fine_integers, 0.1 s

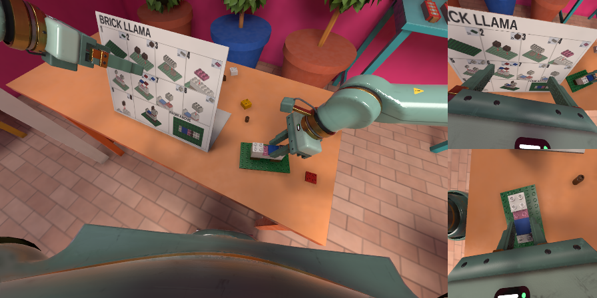R 427 -122 67, 1 42 -91, 100 -1 1, 31. L 518 273 251, 61 -35 -71, -50 -86 0, 110. Base. Camera 204 6 453, 47 4 -88, 9 -100 0
42694,-12215,6707,-19958,-19716,-4469,3090,51848,27325,25128,26421,-7172,10865,11000,0,0,0

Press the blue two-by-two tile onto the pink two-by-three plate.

42759,-12210,6605,-19854,-19746,-4344,4590,51926,27311,25122,26422,-7171,10857,11000,-4,-7,0
